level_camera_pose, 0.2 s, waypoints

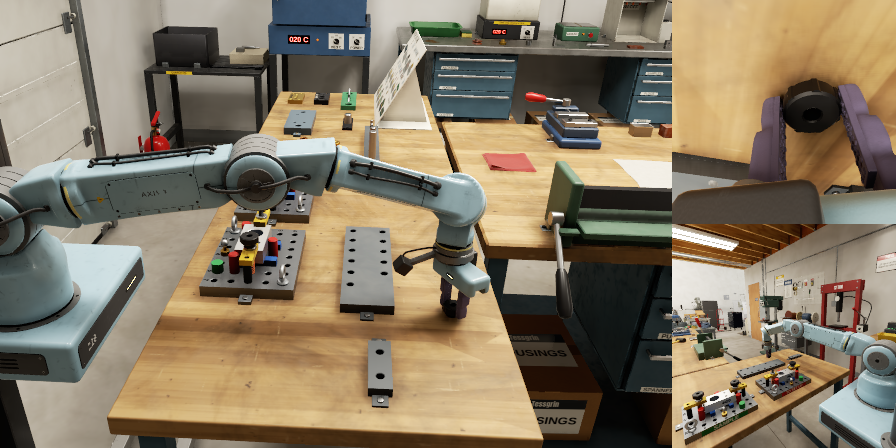R 208 590 872, 1 100 0, 46 -1 -89, 33. Base. Camera 600, 1 45 89, 100 -2 0
R552648468501600500546499411033 B500500500

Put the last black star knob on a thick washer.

R552647468501600500546500411000
